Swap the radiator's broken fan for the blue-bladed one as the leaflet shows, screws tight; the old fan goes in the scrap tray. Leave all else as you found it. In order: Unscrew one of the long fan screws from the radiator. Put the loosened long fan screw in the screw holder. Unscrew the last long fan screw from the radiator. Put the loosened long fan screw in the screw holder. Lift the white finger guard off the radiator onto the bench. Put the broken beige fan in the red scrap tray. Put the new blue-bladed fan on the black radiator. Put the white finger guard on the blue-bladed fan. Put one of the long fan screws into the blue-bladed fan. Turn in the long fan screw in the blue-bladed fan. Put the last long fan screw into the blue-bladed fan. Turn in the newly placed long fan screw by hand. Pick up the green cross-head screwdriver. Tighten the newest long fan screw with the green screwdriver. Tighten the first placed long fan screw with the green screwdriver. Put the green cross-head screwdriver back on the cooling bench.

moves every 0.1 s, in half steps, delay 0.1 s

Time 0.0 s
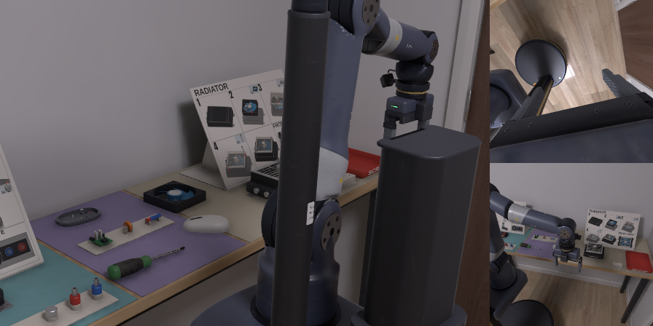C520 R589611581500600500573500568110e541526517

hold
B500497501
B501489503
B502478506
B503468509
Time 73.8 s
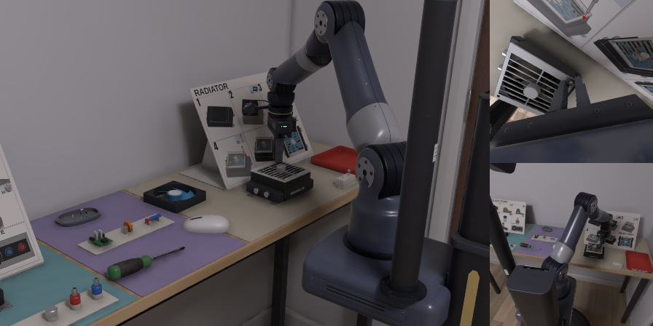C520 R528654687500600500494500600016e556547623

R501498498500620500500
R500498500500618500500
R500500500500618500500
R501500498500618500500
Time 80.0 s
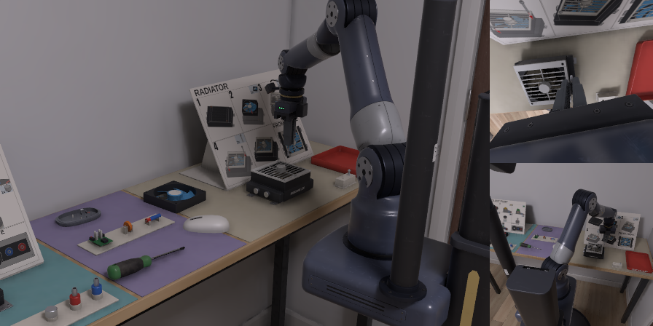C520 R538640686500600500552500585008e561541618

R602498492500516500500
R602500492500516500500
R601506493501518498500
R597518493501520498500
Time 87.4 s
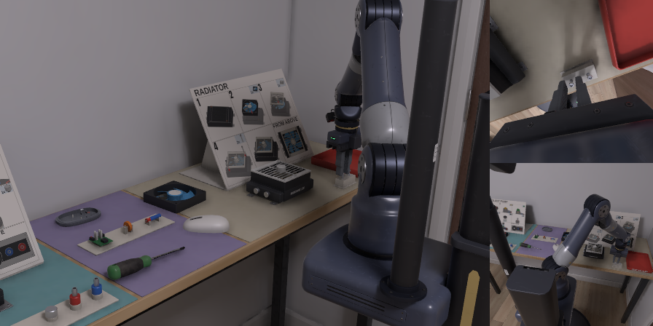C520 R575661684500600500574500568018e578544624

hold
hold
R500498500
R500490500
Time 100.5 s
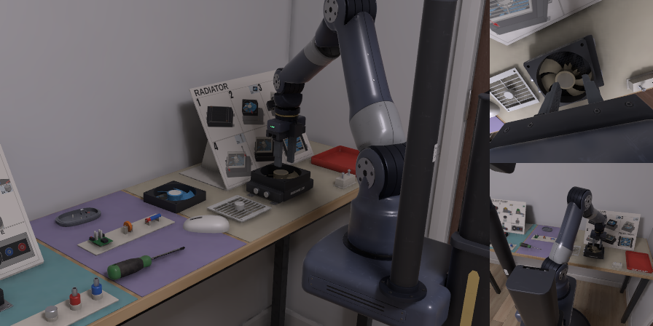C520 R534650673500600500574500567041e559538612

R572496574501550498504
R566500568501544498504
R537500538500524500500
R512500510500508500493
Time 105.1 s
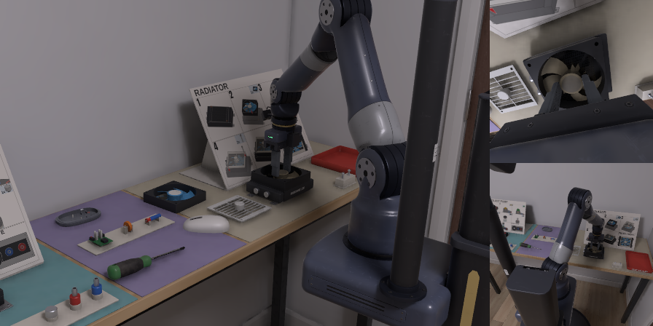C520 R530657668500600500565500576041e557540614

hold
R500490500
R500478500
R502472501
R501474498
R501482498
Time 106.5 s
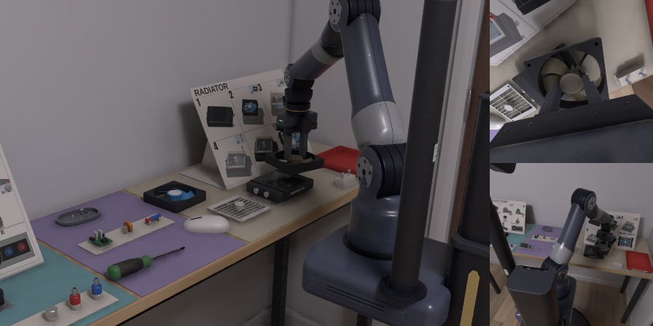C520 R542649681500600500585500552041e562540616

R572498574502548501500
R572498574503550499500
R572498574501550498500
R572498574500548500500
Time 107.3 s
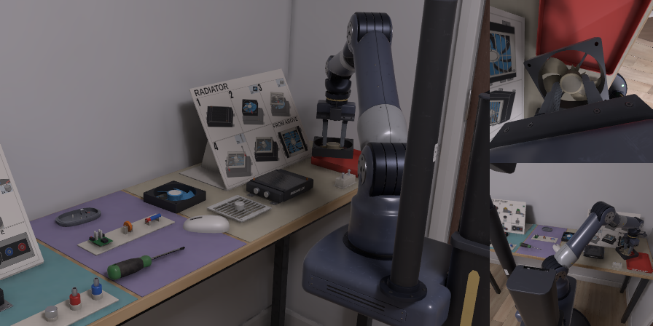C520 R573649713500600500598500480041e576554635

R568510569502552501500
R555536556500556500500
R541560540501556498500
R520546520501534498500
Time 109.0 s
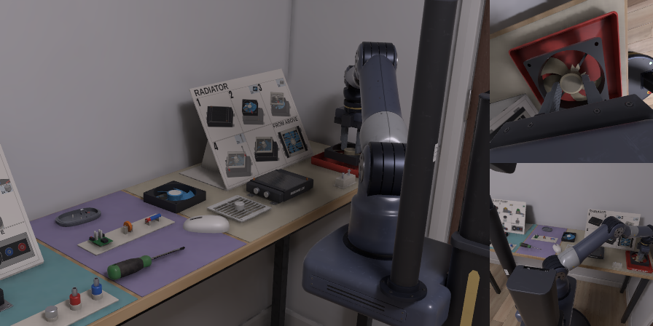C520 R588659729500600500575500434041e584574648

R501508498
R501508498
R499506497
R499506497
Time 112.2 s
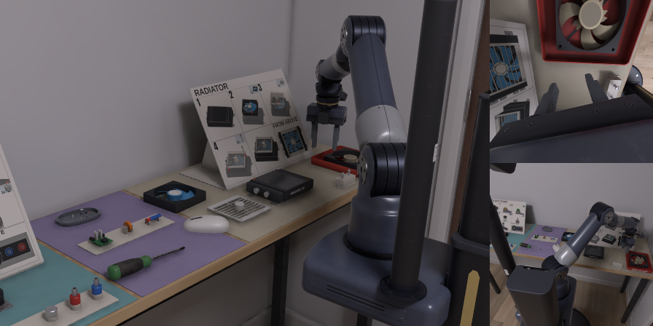C520 R562652711500600501595500467052e573557637

R415498436500472500500
R415498436500470500500
R415498439499470502500
R415498439499472502500
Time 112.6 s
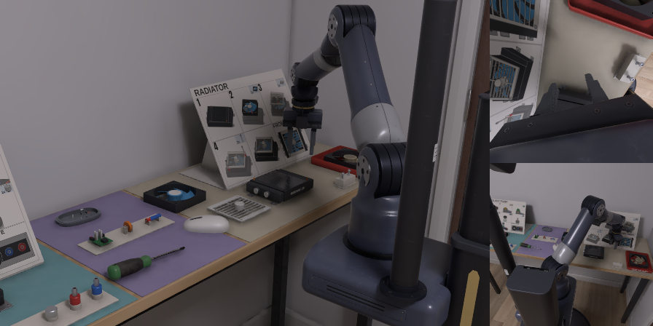C520 R543652698500600501599500489052e564550629

R414498438500472500500
R414500438500470500500
R415498439500470500500
R418498439497472501500
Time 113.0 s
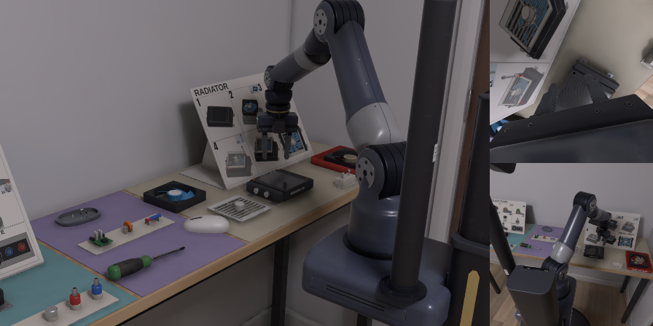C520 R524652685500600501599500512052e555546622

R416500438499472502500
R415500439500472500500
R414498441500470500500
R413498443499470502500
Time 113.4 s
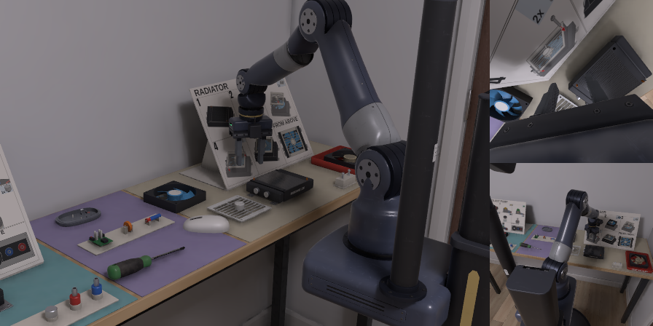C520 R505652671501600500594499533052e547545616

R412498444499472502500
R411498446500472500500
R410500448500470500500
R410500452499470502500
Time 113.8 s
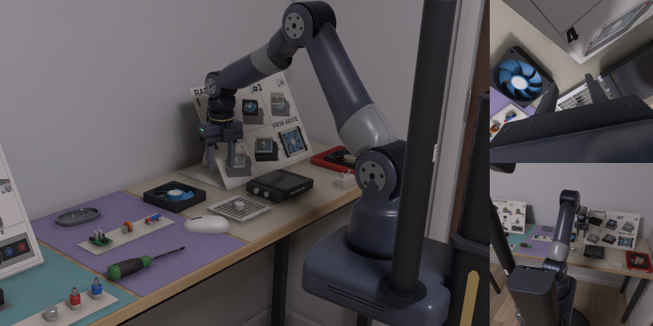C520 R486652660501600500585499553052e537547611

R406502457499470502500
R409510461499470502500
R417532466500466500500
R435550475500466500500
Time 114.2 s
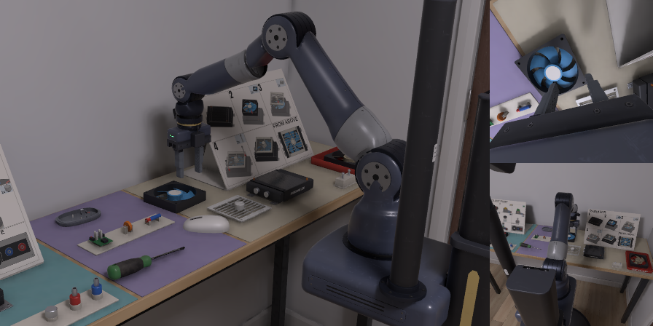C520 R465654651500600500570500571052e526553608

R464546486499478502500
R489526495
R503508499
hold
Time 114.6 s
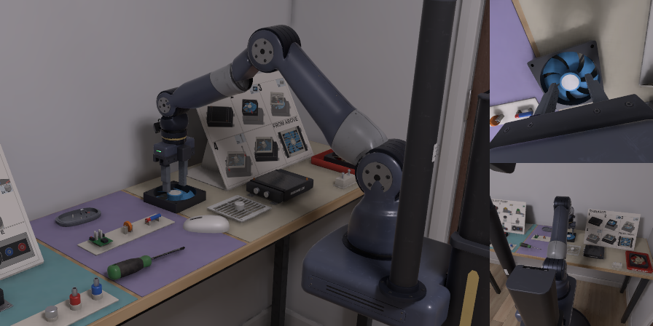C520 R458662648500600500560500580052e519560608

R503498499500500500500
hold
hold
R503502499
R502504497
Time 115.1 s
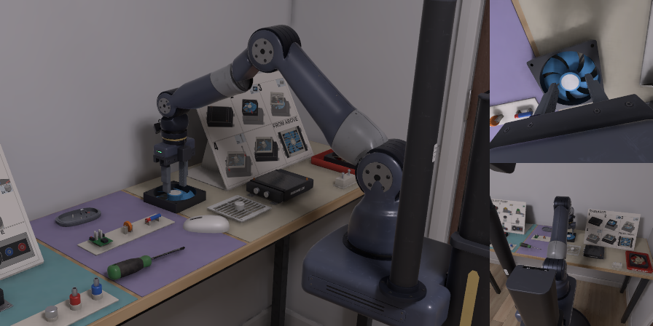C520 R458662648500600500560500580052e519560608

R502504494
R502504494
R502506497
R503508499
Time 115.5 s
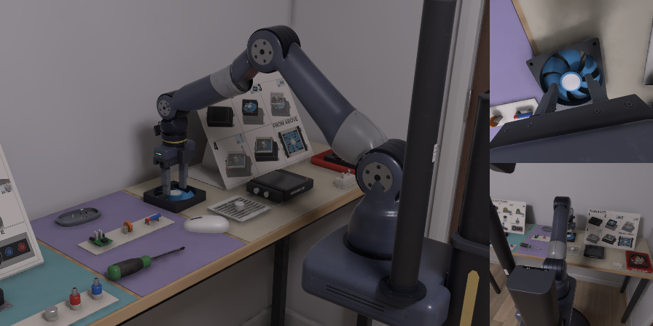C520 R458663647500600500560500580052e519561608

R502510501
R503508499
R501504498
hold
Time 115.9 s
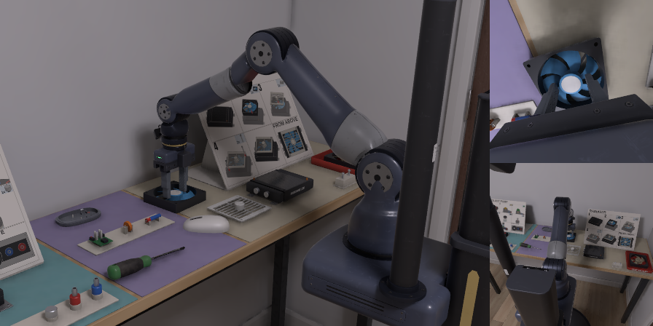C520 R459666647500600500560500580052e518562608

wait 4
R504498500
hold
R503498502
hold
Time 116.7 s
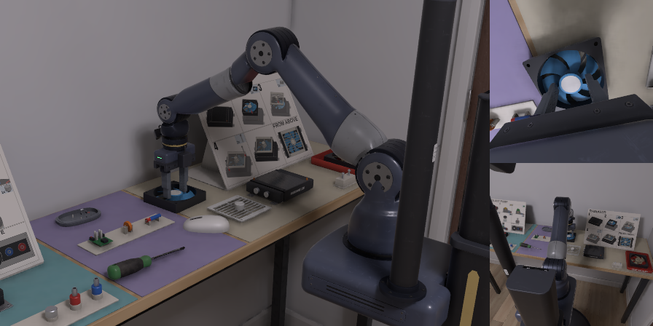C520 R459666647500600500560500580052e518562608

hold
R503498499500498500492
hold
hold
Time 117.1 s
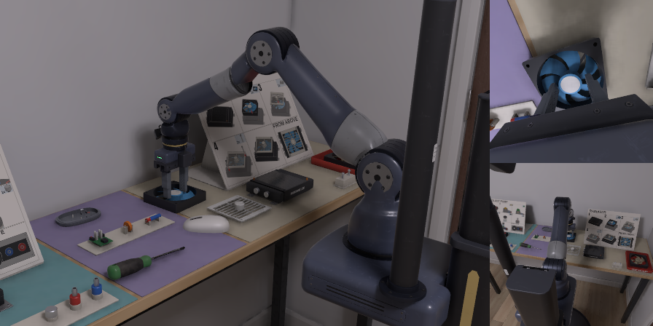C520 R459666647500600500560500580052e518562609

R501500498500500500492
hold
hold
hold
R503500499502500501492
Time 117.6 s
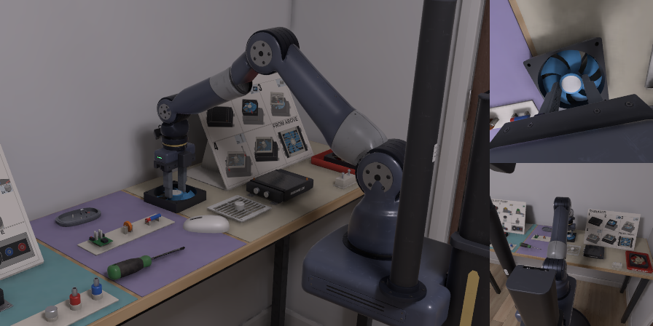C520 R459666647500600500560500580041e518562609

hold
hold
hold
R503490499
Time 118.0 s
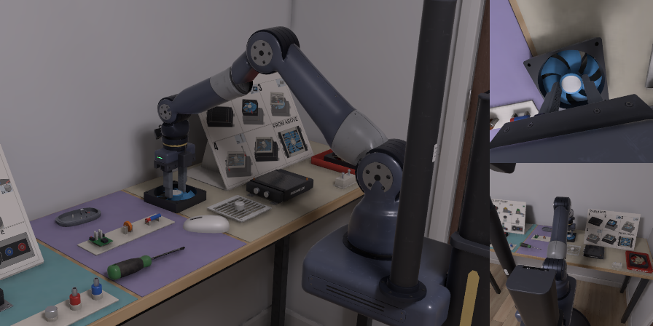C520 R459666647500600500560500580041e518561608

R504474498
R513442494500502500500
R529420488
R557434477500502500500
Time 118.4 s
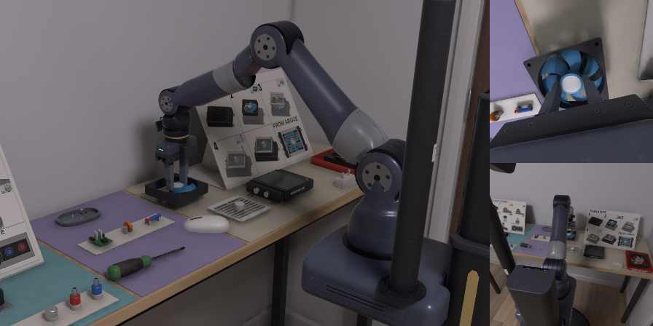C520 R461658646500600500560500580041e520558607

R584464468500502500500
R601486479500502500500
R605494495498502499500
R608498509498502499500
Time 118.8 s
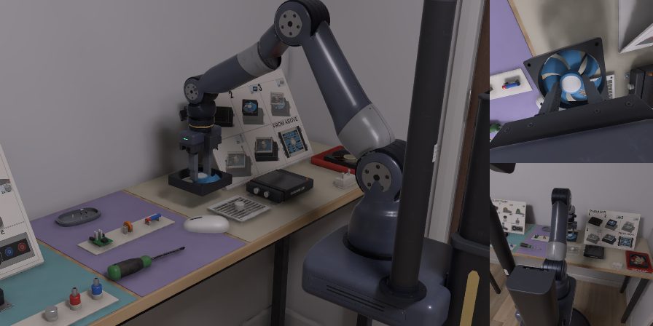C520 R479651641500600501561500579041e533544601

R604498519500502500500
R604498526500502500500
R603498532
R600498537501502498500
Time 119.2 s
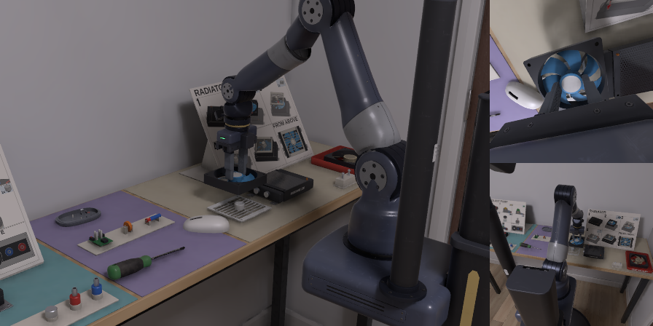C520 R501651646499600500562500578041e545537601

R595496544501504498500
R588498556
R579500566500502500500
R566512575500502500500
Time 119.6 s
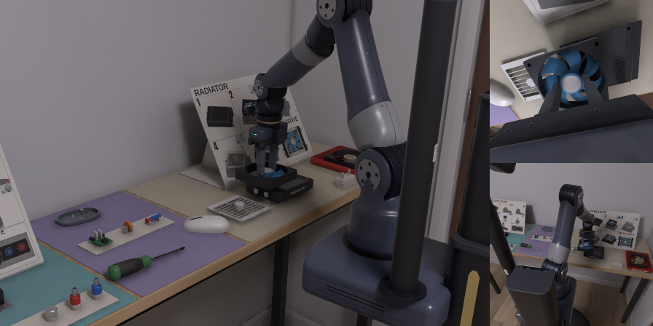C520 R521651657500600500564500577041e555535604

R551520573
R528516546501502498500
R509504515
hold
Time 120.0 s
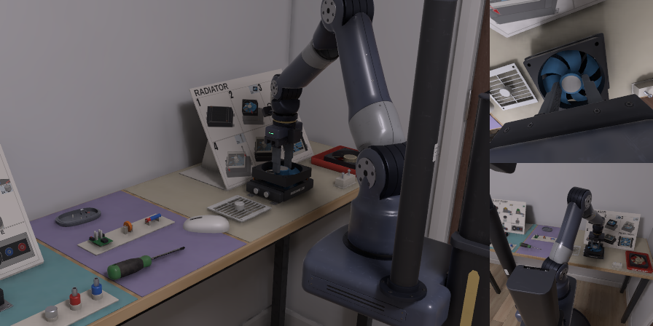C520 R530654669500600500565500576041e558539613

R498498499
hold
R497500498
R495504497
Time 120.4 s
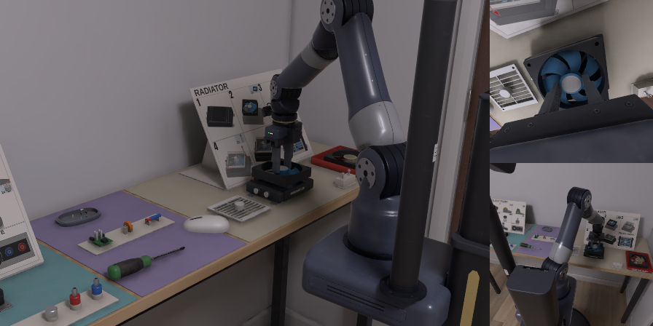C520 R530654669500600500565500576041e558539613

R497506498
R501508498
R501508498
R501508498
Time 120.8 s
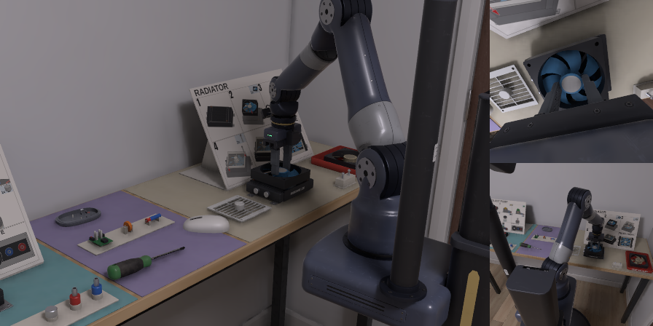C520 R530656668500600500565500576041e557540613

R500508500500500500500
R500508500
R501498498
hold
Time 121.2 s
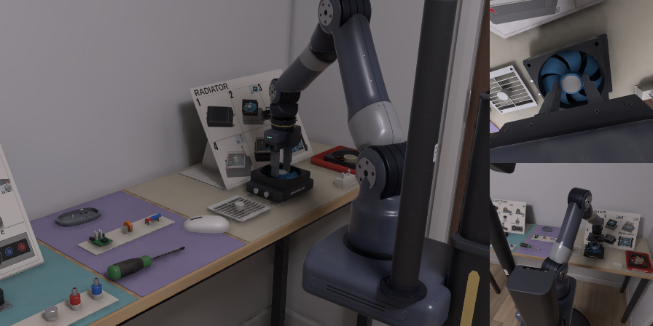C520 R530657668500600500565500576041e557540614

R500498500
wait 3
R501500498500500500511
hold
hold
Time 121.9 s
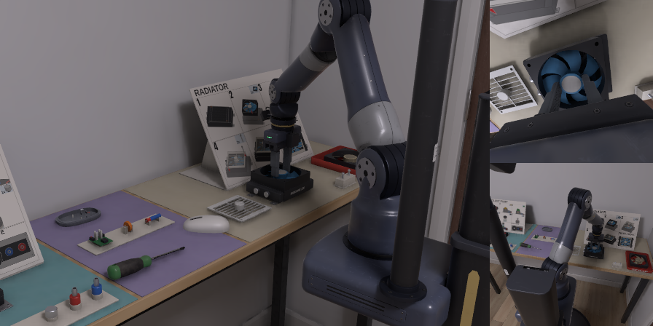C520 R530657668500600500565500576043e557540614

R500498500
hold
hold
hold
R501490498
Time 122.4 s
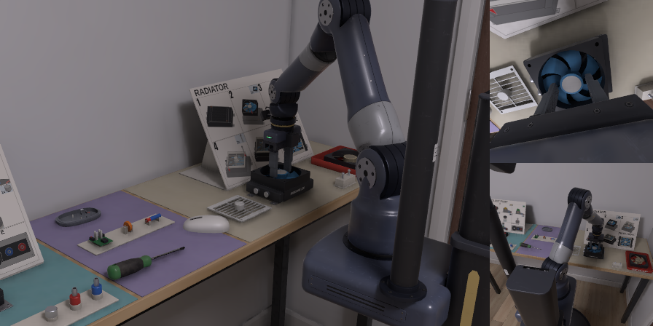C520 R529657668500600500565500576052e557540614

R497480493499496502488
R478474472499482502500
R459476445500466500500
R449484432500460500500
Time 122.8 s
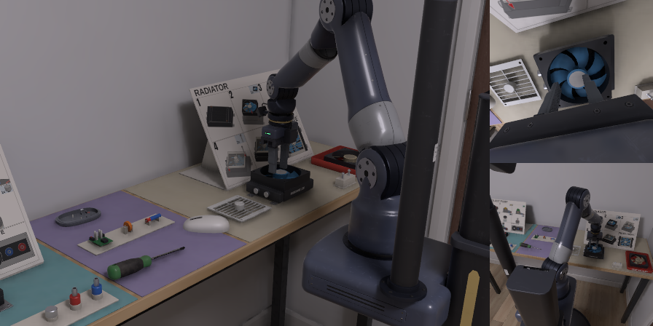C520 R526653664500600500557500582040e557538611

R445494430500462500500
R443498429500464500500
R443500429500464500500
R445506430499462502500
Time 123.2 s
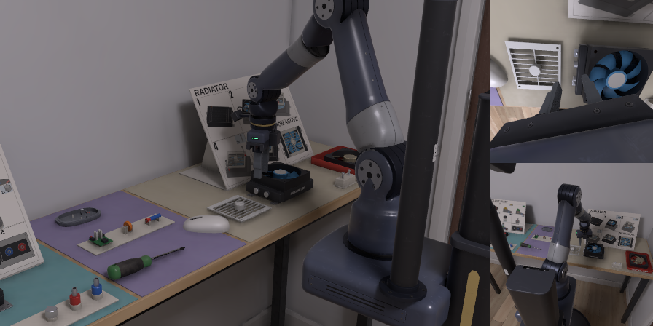C520 R514652649500600500532500595040e553535602

R447518431499458502500
R458540443500456500500
R469556459500458500500
R483546478499474502500
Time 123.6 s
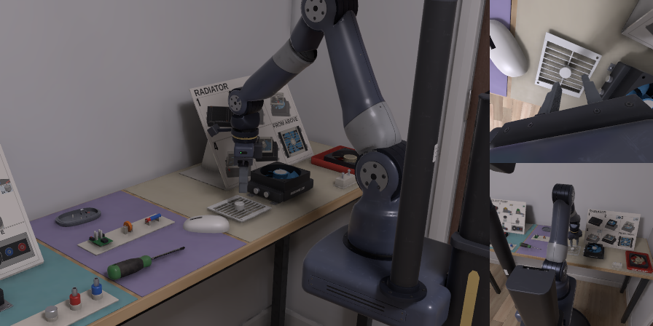C520 R503658636501600501500499600040e546536598

R495526492
hold
R502500501500500500500
hold
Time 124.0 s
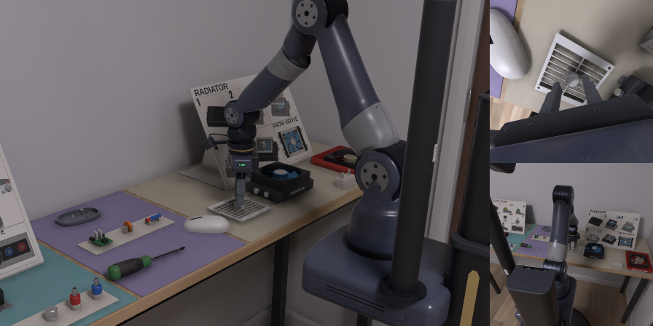C520 R501663634500600500493500600040e542539600

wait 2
R502502501
R502504501
R502506501
R502506501
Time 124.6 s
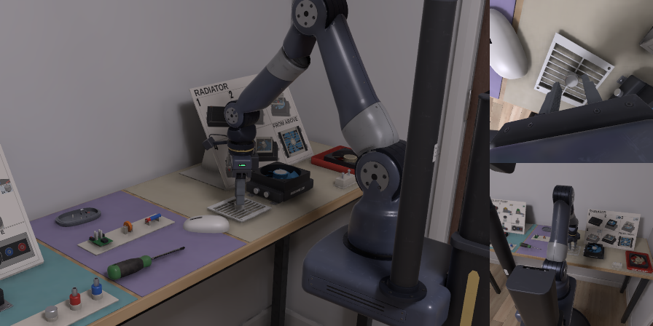C520 R501664634500600500493500600040e541539600

R502506501
R500506500
R500508500
R501510498
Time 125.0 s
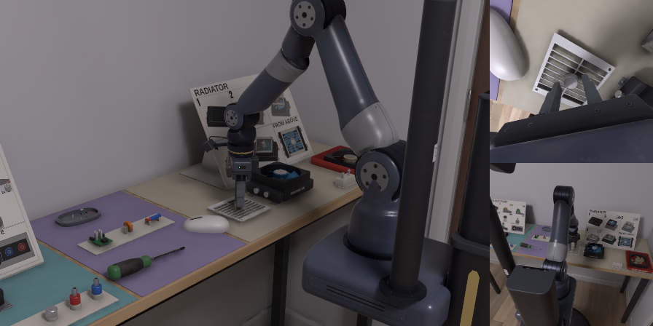C520 R501665634500600500493500600040e540540601

R503508499
R502508501
hold
hold
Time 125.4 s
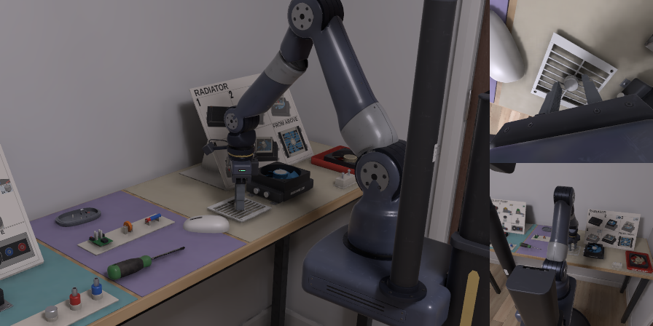C520 R501667634500600500493500600040e539541602

hold
R501498498500500500494
hold
hold
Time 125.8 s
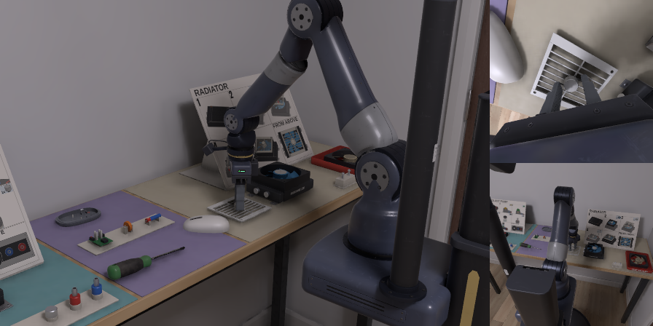C520 R501667634500600500493500600034e539541602

R503500499500500500494
hold
R502500501500500500494
hold
